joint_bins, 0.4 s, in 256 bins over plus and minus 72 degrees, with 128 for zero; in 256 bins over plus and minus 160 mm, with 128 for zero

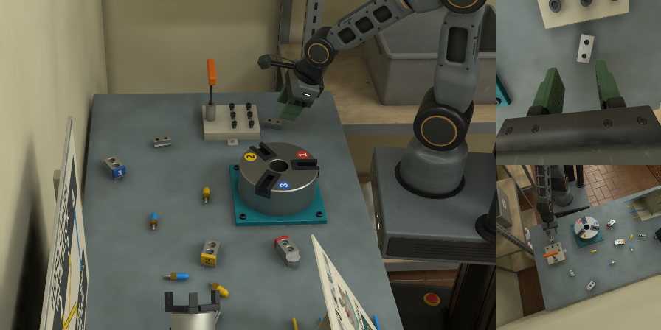R joints 19 -3 138 4 24 -31, 391 -110 73, 35 -9 -93, 13 -98 14, 42. Torso joints 442. Base. Camera 469 1470 1162, 0 -78 -63, -100 -4 5

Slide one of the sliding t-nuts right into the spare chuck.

132 131 130 139 121 145 114 128 128 128 128
